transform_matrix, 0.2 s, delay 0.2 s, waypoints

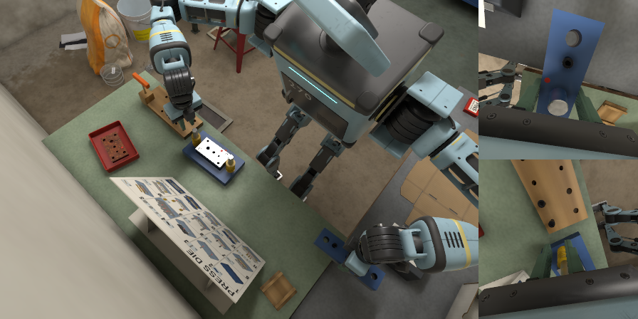R 409 -270 98, 0 0 -100, -99 13 0, 24. L 360 387 86, 1 0 -100, 99 11 1, 56. Base. Camera 690 226 938, -34 -29 -89, -72 70 4
right matrix: -0.134 -0.991 -0.005 0.409 -0.991 0.134 -0.001 -0.270 0.002 0.004 -1.000 0.098; gripper: 0.024
left matrix: -0.113 0.994 0.010 0.360 0.994 0.113 -0.003 0.387 -0.004 0.010 -1.000 0.086; gripper: 0.056
base: 0.000 0.000 0.000

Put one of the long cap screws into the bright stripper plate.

right matrix: -0.193 -0.981 -0.005 0.410 -0.981 0.193 -0.001 -0.304 0.002 0.005 -1.000 0.090
left matrix: -0.119 0.993 0.003 0.360 0.993 0.119 -0.010 0.387 -0.010 0.002 -1.000 0.095; gripper: 0.046
base: -0.001 0.000 0.000
